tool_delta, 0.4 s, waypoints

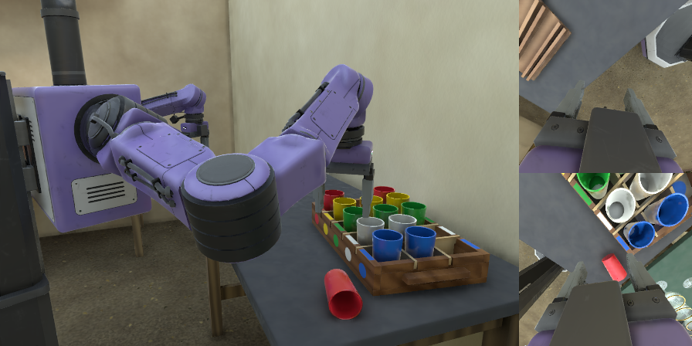R 148 229 650, 4 99 10, 93 0 -37, 75. L -234 255 1312, 0 100 0, -58 0 -82, 74. Base. Camera 384, -1 24 97, 100 3 0

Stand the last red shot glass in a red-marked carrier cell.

R426512518505508460500 L500500500 B500500500
